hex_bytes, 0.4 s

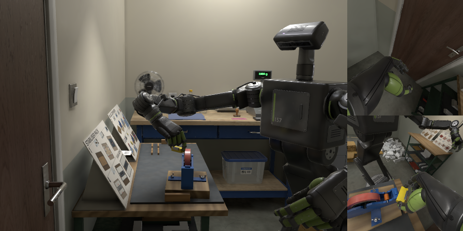R 21 336 1233, 25 93 27, 75 -1 -66, 28, tips 15 17 124, 15 75 125, 6 45 63, -10 43 56, -22 42 51. L 243 300 629, -52 61 60, 61 -22 76, 40, tips 15 -20 124, 24 -74 125, 6 -74 125, -10 -40 66, -21 -39 60. Base. Camera 556, 0 17 99, 100 -2 0

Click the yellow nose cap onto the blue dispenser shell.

8878A582D95081C4BCDE98008008008008008008008008008008008008008008007FD7FF7FD80080080095A800800800800800800800800800800800800800800800800800800
